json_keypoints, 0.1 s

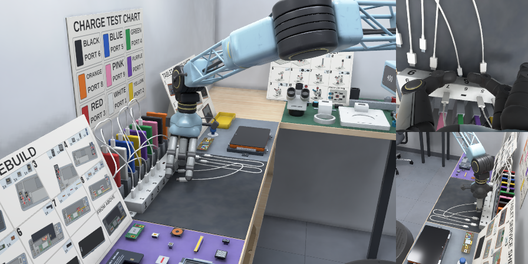R 768 -61 34, 5 5 -100, 2 100 5, 21, tips 0 -23 158, 30 124 157, 0 21 160, -30 125 157. Base. Camera 640 1054 574, 7 -93 -36, -100 -8 1
{"arm": {"points": [762.1, -66.4, 153.6, 767.6, -81.4, 32.9, 768.5, -40.5, 34.8], "thumb": [0.0, -23.5, 158.0], "index": [30.3, 124.5, 157.1], "middle": [0.0, 20.8, 159.8], "ring": [-30.3, 124.6, 156.9]}, "base": [0.0, 0.0, 0.000]}

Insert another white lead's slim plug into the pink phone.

{"arm": {"points": [762.7, -67.0, 150.5, 768.3, -82.2, 29.8, 769.2, -41.1, 31.7], "thumb": [0.0, -24.3, 158.3], "index": [30.3, 124.7, 156.9], "middle": [0.0, 21.4, 159.8], "ring": [-30.3, 125.4, 156.9]}}
